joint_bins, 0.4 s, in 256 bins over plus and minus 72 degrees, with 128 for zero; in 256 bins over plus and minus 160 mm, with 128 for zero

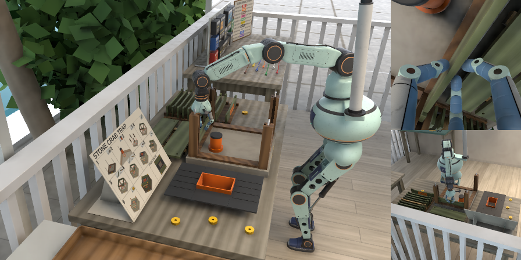R joints -25 68 43 -3 66 27, 595 292 100, -5 -2 -100, 100 -1 -5, 22, tips 0 -20 146, 16 9 146, -16 10 147. Torso joints 287. Base. Camera 206 1875 951, 23 -85 -47, -96 -27 3

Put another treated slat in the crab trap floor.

128 123 130 128 131 128 42 128 128 128 128 128 128 128 128 128 128 128 128 128
